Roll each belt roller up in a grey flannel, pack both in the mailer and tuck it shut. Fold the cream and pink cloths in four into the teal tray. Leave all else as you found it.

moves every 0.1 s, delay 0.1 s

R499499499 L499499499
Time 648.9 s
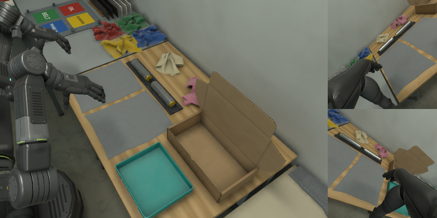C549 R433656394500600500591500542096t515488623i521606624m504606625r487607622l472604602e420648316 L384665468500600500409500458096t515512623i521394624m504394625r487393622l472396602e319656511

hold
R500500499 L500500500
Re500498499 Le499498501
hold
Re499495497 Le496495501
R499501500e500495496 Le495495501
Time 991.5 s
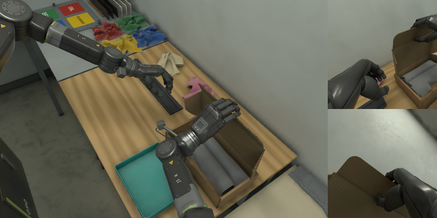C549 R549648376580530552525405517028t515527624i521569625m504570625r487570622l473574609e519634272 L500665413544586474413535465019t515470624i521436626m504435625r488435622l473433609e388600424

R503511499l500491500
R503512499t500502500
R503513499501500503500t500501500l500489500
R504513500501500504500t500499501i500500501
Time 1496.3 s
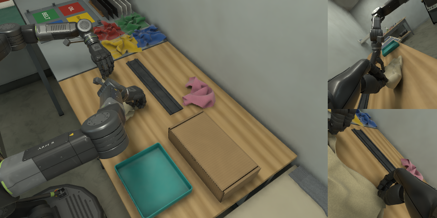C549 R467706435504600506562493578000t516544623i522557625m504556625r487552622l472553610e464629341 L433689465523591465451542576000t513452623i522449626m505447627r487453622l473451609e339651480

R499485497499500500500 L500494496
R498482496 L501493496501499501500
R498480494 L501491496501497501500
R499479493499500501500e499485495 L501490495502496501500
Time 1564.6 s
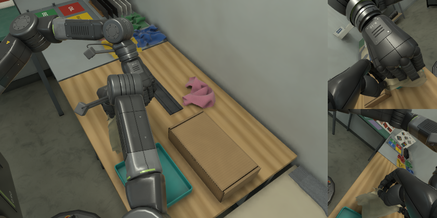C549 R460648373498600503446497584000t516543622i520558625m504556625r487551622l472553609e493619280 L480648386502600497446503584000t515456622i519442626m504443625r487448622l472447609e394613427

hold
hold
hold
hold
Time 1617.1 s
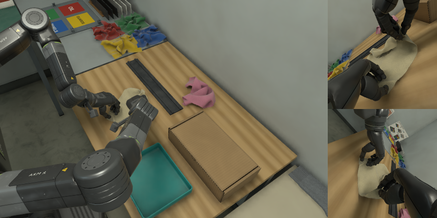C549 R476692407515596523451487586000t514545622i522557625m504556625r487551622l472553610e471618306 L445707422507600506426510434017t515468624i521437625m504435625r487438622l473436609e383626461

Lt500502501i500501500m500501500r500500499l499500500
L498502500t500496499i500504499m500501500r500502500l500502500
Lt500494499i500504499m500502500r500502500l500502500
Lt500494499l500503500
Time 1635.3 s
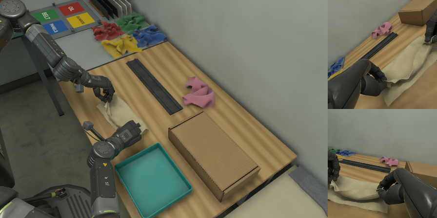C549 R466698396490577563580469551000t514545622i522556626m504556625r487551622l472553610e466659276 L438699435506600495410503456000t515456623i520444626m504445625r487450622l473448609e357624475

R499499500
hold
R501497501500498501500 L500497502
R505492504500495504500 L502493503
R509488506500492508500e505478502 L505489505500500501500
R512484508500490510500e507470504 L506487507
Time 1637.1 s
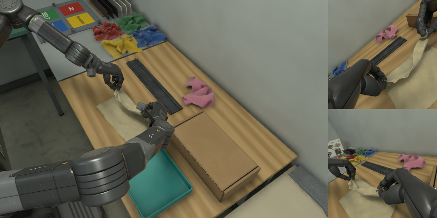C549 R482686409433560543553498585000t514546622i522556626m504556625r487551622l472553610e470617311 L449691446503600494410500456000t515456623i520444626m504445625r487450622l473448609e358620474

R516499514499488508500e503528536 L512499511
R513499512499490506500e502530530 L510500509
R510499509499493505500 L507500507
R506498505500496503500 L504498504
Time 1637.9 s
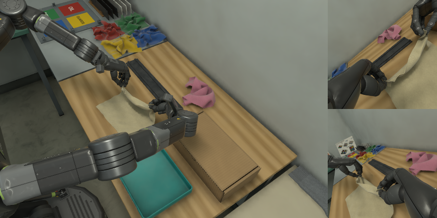C549 R488686414421553530539505592000t514546622i522556626m504556625r487551622l472553610e470629325 L454691450503600494410500456000t515456623i520444626m504445625r487450622l473448609e360620473

hold
hold
hold
hold
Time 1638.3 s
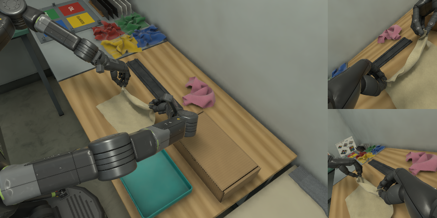C549 R489686414421553530539505592000t514546622i522556626m504556625r487551622l472553610e470629325 L454691451503600494410500456000t515456623i520444626m504445625r487450622l473448609e360620473

R496499496500503498500e502496487 L497499497
R493499493501507495500 L493498494
R489498490502510493500 L490497491
R487499488502512491500 L488497489
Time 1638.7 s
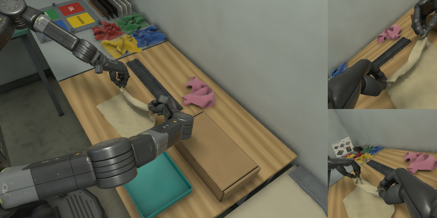C549 R486686413427557538547501589000t514546622i522556626m504556625r487551622l472553610e471625316 L452691449504600494410500456000t515456623i520444626m504445625r487450622l473448609e359620474

R485500487501513490500 L487498488
R485501487501514489500 L487498488
R486502488501513490500 L487498490
R486502489501512490500 L488498490499500501500e497497500
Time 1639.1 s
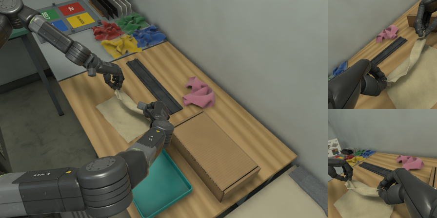C549 R481687408445566551562492578000t514546622i522556626m504556625r487551622l472553610e471621300 L447690444504600494410501456000t515456623i520444626m504445625r487450622l473448609e357620474

R488502490500511491500 L490499491e499496499
R489503491500510492500 L491501492
R490504492500510492500 L491504493500500501500
R490506493500510491500 L491505493499500502500
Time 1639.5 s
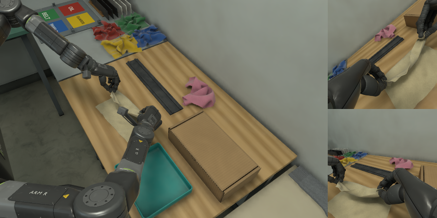C549 R477689404462571559572483567000t514546622i522556626m504556625r487551622l472553610e471628289 L443691441502600493410499456000t515456623i520444626m504445625r487450622l473448609e356619474

R491505493500509492500 L492506493
R491506493500508493500 L492506493499500501500
R491506494499508493500 L492507494500500501500
R492507494499507493500 L493506496500500501500
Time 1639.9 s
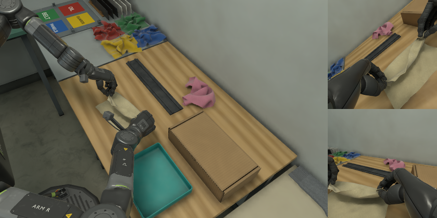C549 R475692402478575562577475558000t514545622i522556626m504556625r487551622l472553610e470638283 L440694438500600492410497456000t515456623i520444626m504445625r487450622l473448609e356620475

R492508495500507494500 L494507496
R493509495500506495500 L495507496
R493509495500506495500 L495508496
R493509495500506495500 L495507497
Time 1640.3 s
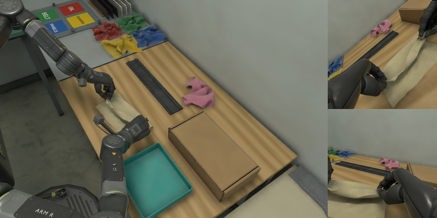C549 R473696400490577563580469551000t514545622i522556626m504556625r487551622l472553610e470644283 L438697436500600492410496456000t515456623i520444626m504445625r487450622l473448609e356622475

R494508496500505496500 L496506498
R495505497 L497504498
R497502498500501499500
hold
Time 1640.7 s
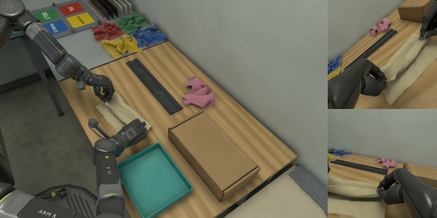C549 R471699398496577563581466547000t514545622i522556626m504556625r487551622l472553610e470647283 L437700436500600492410496456000t515456623i520444626m504445625r487450622l473448609e356623475

L499499500
hold
hold
hold
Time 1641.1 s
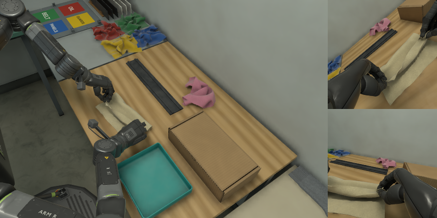C549 R471699398496577563581466547000t514545622i522556626m504556625r487551622l472553610e470648283 L437700436500600492410496456000t515456623i520444626m504445625r487450622l473448609e356623475

hold
R499499500
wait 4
L499499499
R498500499t502511495i498491496r500501500 Lt502489495i500511496m500503498r500499500l499499500
Rt501500499i499497498m501500499r500505500l500505500 L498499499t501498499i501504498m500500499r500495500l499494500
R497499498t501493501i499501499m500501500r500507500 L498499499t500506501i501499499m500498500r500492500l500495500
R497499498t501486502i500507500m500507501r500510500l500510500 L497498498t500511502i500494500m500494501r501493499l500492500
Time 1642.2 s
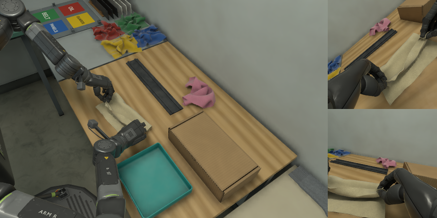C549 R471699398496577563581466547000t514544622i521556625m504556624r487553622l472555610e470648283 L437700436500600492410496456000t515457623i521444625m504444624r487447622l472445609e356623475

R496500497i500504500m500504501r500505500l500505500 Li500496500m500496501r500495500l500494500e500496499
R496500497t500488501i500508500m500508500r500508500l500509500 L497498499t500510501i500493501m500493501r500492500l499491500
R496499496t500496500i500502500m500502500r500503500l500504500 L497499498t500503500i500498500m500498500r500496501l500496500
R495498495499500500500t500496500i500504500m500505500r500506500l500506500 L495498498500501500500t500504500i500496500m500496500r500494500l500494500
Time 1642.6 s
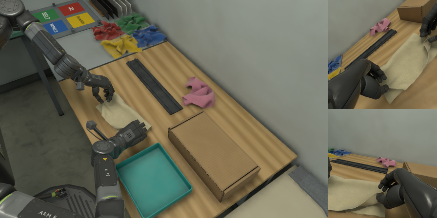C549 R469700397496577563581466547018t515530624i521563625m504563625r487562622l472565610e470648282 L436699435500600492410496456016t515469625i521438626m504438625r488438621l472436609e356622475

R492498493i500503500 L494498497500502500500t500501500i500499500m500499500r500498500l500498500
R490498491498499500500e499493495 L492496497501503500500t500503500i500497500m500497500r500496500l500496500
R489498489497498501500t500498500i500502500m500502500r500502500l500502500 L492495496501504500500r500498500l500498500
R490498490496498501500 L493495497501505500500t500503500i500497500m500497500r500497500l500497500
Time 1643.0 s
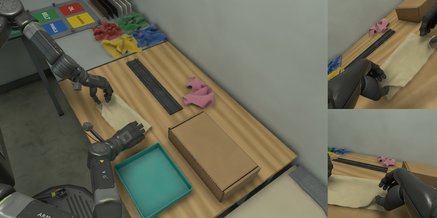C549 R466699394495579562581467548024t515528624i521566625m504566625r487567622l473569610e469646280 L434698434500600493409497459021t515471624i521435625m504435625r488434622l472432609e354622476

R490498492495498501500t500498500i500502500m500502500r500502500l500502500 L495495498501506501500
R492495495493497499500 L496493501501508501500t500502500i500498500m500498500r500498500l500498500
R493492498491495498500t500498500i500502500m500502500r500502500l500502500 L497490503501510500500t500502500i500498500m500498500l500498500
R493488501489494497500 L496488505502512499500t500502500i500498500r500498500
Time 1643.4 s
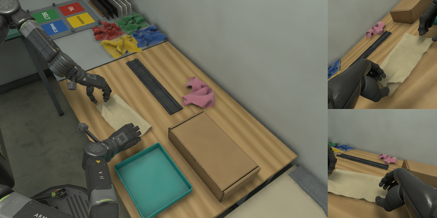C549 R463698391493583555579471554027t515526624i521568625m504568625r487569622l473571610e469641280 L432696434498600494405496468026t515474624i521433625m504432625r488431622l472430609e351620476

R493484502486492496500t500498500i500502500m500502500r500502500l500502500 L496486507502515499500t500502500i500498500m500498500l500498500
R492481503484491494500 L495486509502517499500t500502500i500498500r500498500
R493480503484491494500t500498500i500502500m500502500r500502500l500502500e500455522 L495485510502517499500t500502500i500498500m500498500r500498500l500498500e480492501
R494481503484491494500 L495485509501516498500t500502500e480493501
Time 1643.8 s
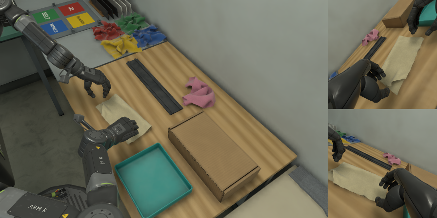C549 R460692391494593536570479568031t515524624i521570625m504570625r487571622l473573610e470626287 L431691437498600498401498490031t515476624i521430625m504430625r488429622l472428609e343618477

R495483502485492495500t500497500i500502500m500502500r500502500l500502500 L495486508501515498500t500502500i500498500m500498500r500498500l500498500
R495486502488494496500 L496489507501512499500t500502500
R496490501492496497500 L497492504501509500500
R499494500495498498500 L498495501501505500500
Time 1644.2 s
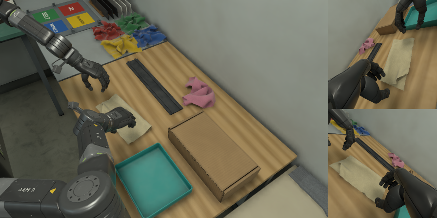C549 R458686392498598517562488578036t514521624i521572625m504572625r487573622l473575610e468613294 L429686441500600499400500509035t515478624i521428625m504428625r488427622l473426609e337617478

R500497499
hold
hold
hold
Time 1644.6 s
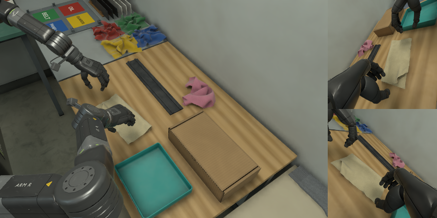C549 R459686391499599514561490579036t514521624i521572625m504573625r487573622l473575610e468612295 L429686441500600500401500512035t515478624i521428626m504428625r488427622l473426609e337617478

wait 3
R499500499499496500500 L505499498500502500500
R500500499497492500500 L511499497500504500500m500499500l500499500
R501500499496489499500 L517500497500506501500
R501500500495487499500e498495501 L521500497501507501500
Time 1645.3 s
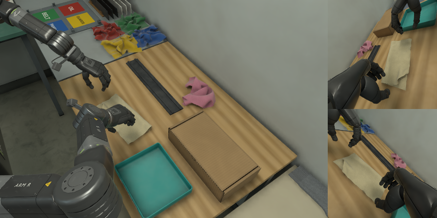C549 R459686391498599511555492583036t514521624i521572625m504573625r487573622l473575610e467610294 L432686440500600500401500516036t515478624i521428625m503428625r488427622l473425609e341617477

R501502500493485500500e500499502 L524499497501509501500
R501502500493484500500i500501500 L526499497501510501500t500501500i500499500r500499500
R501501500493483499500 L527499496500510500500
R500501499493482499500 L527500495500510500500
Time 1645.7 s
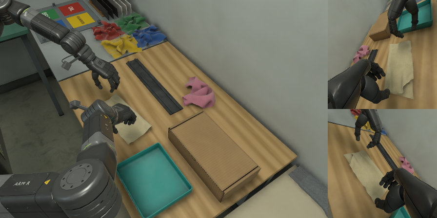C549 R459687391497600501535500594037t514521624i521573625m504573625r487573622l473575610e467609296 L443686439498600501404497529036t515479624i521427626m503427625r488427622l473425609e352618475

R500502500494481499500 L526500495500510500500
R501503500495481500500m500501500r500501500l500501500 L525500494500510500500e527508492
R501503500496482500500 L523501492500510500500e526508492
R500503500497483500500 L521501490500509500500e525507491
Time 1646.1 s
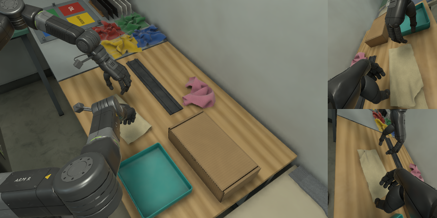C549 R460688391498600492510508599037t514521624i521573625m504573625r487573622l473575610e468610298 L454686437497600501410497542037t515479624i521427626m503427625r487426622l473425609e363621472

R500504500499483500500 L517502488500509500500e522511492
R501503501501483500500 L516502487500508499500e521511492
R501503502502483500500 L516503486500508499500e520510491
R501505502502483501500 L515506484500509499500e521511490
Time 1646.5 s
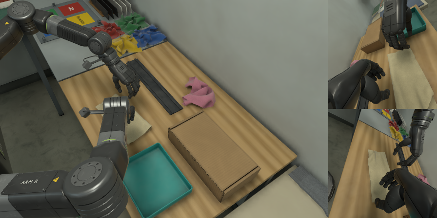C549 R461690392500600491485509598037t514521624i521573625m504574625r487574622l473576610e470617298 L462688433497600501416497554037t515479624i521427626m503427625r487426622l473425609e372626469

R501505503503483501500 L515507483499509498500
R501507504503482501500 L515509482499508499500
R501506505503483501500 L515509482499508499500
R501507504503484501500 L514509482499508498500
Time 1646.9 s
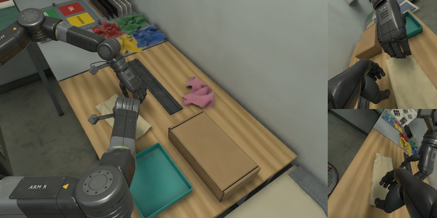C549 R461693393501600495461505592037t514521624i521573625m504574625r487574622l473576610e472626300 L469691425498600501423498564037t515479624i521427626m503427625r487426622l473425609e380631464

R501507504504485501500 L512510483499507498500
R500507504504487502500 L511510484499506498500
R500507504503489501500e502513509 L510510486499505499500
R500507503502491501500e501509507 L509509488499503499500
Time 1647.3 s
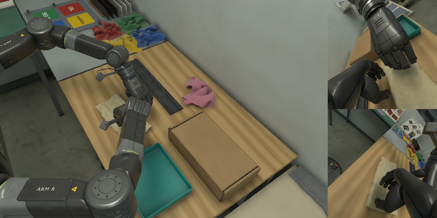C549 R462696395499600500443499582037t514521624i521573625m504574625r487574622l473576610e473633302 L474696418500600499430501571037t515479624i521427626m503427625r487426622l473425609e386637460

R500508503502494501500e501510507 L507509490500502499500
R499509502502496501500e501511505 L506509491500502499500
R498510501502496501500e501510505 L505510492
R499509501501497501500 L504509493500501499500
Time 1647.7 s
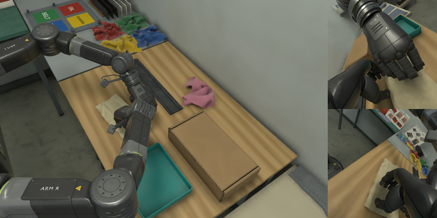C549 R462700396497600503436496576037t514521624i521573625m504574625r487574622l473576610e474637304 L478700414501600498433502574037t515479624i521427626m503427625r487426622l473425609e390641456

R499508501501498501500 L503507494500501499500
R499506501 L501505496
L500503498
hold
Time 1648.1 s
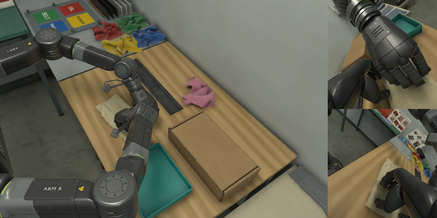C549 R462704397496600504434494575037t514521624i521573625m504574625r487574622l473576610e474640305 L479704412502600498433502575037t515479624i521427626m503427625r487426622l473425609e391643455

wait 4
L499498501
hold
hold
hold
R499501501500499500500 L498501501e501499499
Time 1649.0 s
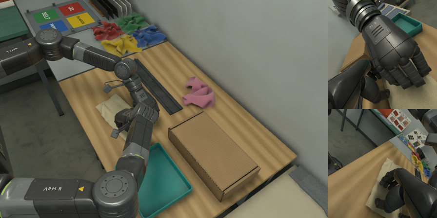C549 R462704397496600504434494575037t514521624i521573625m504574625r487574622l473576610e474639305 L480704412502600498433502574037t515479624i521427626m503427625r487426622l473425609e391643455

R499503502 L498503501e500500499
R499505502500500499500 L498504501e500503499
R500505501 L498504501e499505500
R499504501 L498504501e502504499
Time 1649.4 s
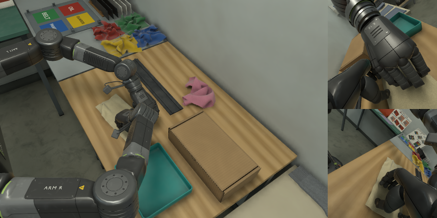C549 R463706398497600504433495574037t514521624i521573625m504574625r487574622l473576610e474640306 L479706412502600498433503574037t515479624i521427626m503427625r487426622l473425609e391643455

R499503500 L499503500e501503499
R499501500 Le501502499
hold
hold
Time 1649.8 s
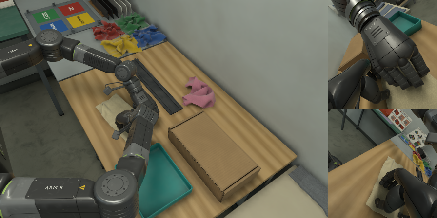C549 R463707398497600504433495574037t515521624i521573625m504574625r487574622l473576610e474641306 L479707412502600498433503574037t515479624i521427626m503427625r487426622l473425609e391644455

Rt501499501
hold
R499500500 L498500500
R499501500 L498502500
R499502500 L499503500
Rt500499500 L499503500
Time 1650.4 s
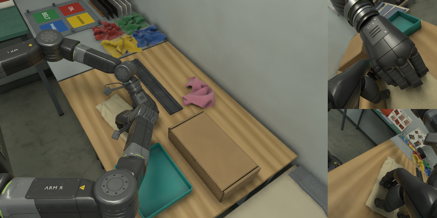C549 R463707398497600504433495574038t515521625i521573625m504574625r487574622l473576610e474641306 L479707412502600498433503574037t515479624i521427626m503427625r487426622l473425609e391644455

R499503500 L499504500
hold
Rt500498500
Lt501501500
L499504500499501500500
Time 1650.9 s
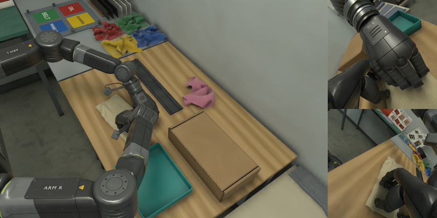C549 R463707398497600504433495574038t515520624i521573625m504574625r487574622l473576610e474641306 L479707412502600499433502574037t515480624i521427625m503427625r487426622l473425609e392644454

hold
hold
Rt500501500i500499500m500498500r500498500l500499500 Lt500498501i500501500m501501500r500501500l500501500
Rt500503500m500499500r500494500l500495500 Lt500497500i500502500r500506500l500506500
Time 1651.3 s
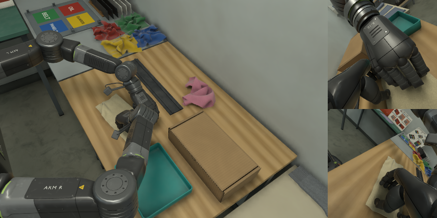C549 R463707398497600504433495574038t515520624i521573625m504573625r487574622l473576610e474641306 L479707412502600498434503575038t515480624i521427625m504427625r487426622l473425609e392645454

Rt500501500m500498500r500497500l500500499 Lt500492499i500505499m500503499r500507500
R499502499501500501500t500503500r500496500l500496500 L498503500t501484497i500509499m500505499r500506500l500506500
Rt501512498i500495499m500497499l500497500 L498503500t502480495i499511497m500506498
R498503500t502522494i499489498m500494498 Lt502483496i499509498m500506499r500503500l500503500
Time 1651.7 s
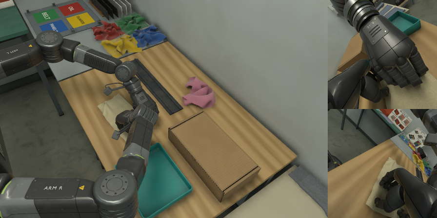C549 R463707398497600504434495575032t515524624i521571625m504571625r487568622l473571609e474641306 L479708412502600498434503575017t516466622i521436624m504432624r488433622l473432609e392645455

R498503500501500501500t503529490i499485496m500491497r500498500l500497500 L499502501499499499500t501491498i500506499m500505500r500504500l500504500
R498501500t502521492i499488497r500497500l500497500 L498502501t500498500i500503500r500504500l500504500
R499499500501500501500t501509497m500495499r500496500l500495500 L498503501t499500500i500503500r500504500l500504500
R499500500t500501501i500496500m500497501r500495500l500495500 Lt499501501m500502500r500504500l500503500
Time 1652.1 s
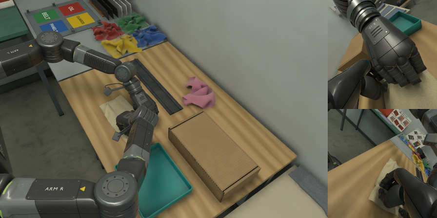C549 R462708398496600505433493574000t517547617i520561623m504562622r487565622l473567610e474642305 L479708412503600497433504574009t516462621i521439624m504437624r488438622l473436609e391645455

R499502500t500500502r500495500l500495500 Lt499501501i500502500l500503500
R499502500t499498502 L498504501
R499503500i500496500m500498501r500496500l500496500 Lt500499500i500502500m500501500r500501500
R499503500500500501500t499498501i500498500 Lt500497499i500503500m500502500r500501500l500501500
